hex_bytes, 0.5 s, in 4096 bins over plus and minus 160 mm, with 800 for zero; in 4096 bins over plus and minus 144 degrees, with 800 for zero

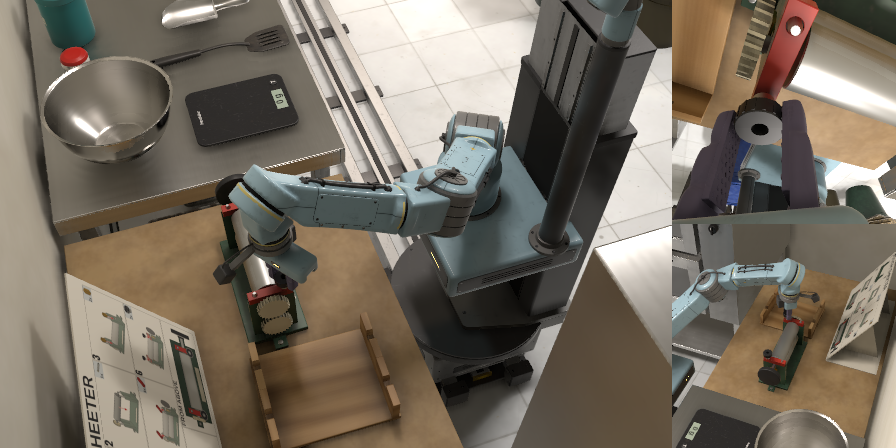R -125 1040 709, 1 100 0, -80 1 60, 29. Camera 1197, -2 79 61, 100 2 0

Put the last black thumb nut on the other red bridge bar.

7607C6804804804ADD6ED
